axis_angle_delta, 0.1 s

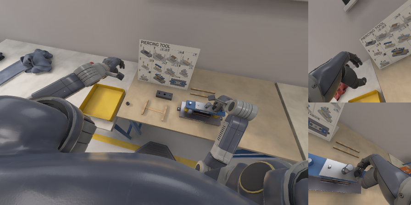R 437 -275 136, 0 1 -100, 96 -27 0, 16, tips 9 32 123, 24 62 125, 5 63 125, -10 40 63, -21 39 57. L 470 311 253, 34 2 -94, -94 -6 -34, 43, tips 15 -18 124, 24 -75 126, 6 -75 126, -10 -40 66, -21 -39 59. Base. Head 14 62. Camera 95 17 693, 45 11 -88, 24 -97 0

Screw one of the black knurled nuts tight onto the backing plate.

right position: 0.0 0.0 0.1; rotation: 0.00 0.00 -1.00 20.5; gripper: 0.0; thumb: 1.1 3.3 -1.5; index: -0.3 -1.6 -0.6; middle: 0.0 -1.6 -0.7; ring: 0.0 0.0 -0.3; little: 0.0 0.1 -0.2
left position: 0.0 0.0 0.0; gripper: 4.3; thumb: 0.0 0.1 0.0; index: 0.0 0.0 0.0; middle: 0.0 0.0 0.0; ring: 0.0 0.0 0.0; little: 0.0 0.0 0.0
base: 0.0 0.0 0.0
head: 0.0 -0.1
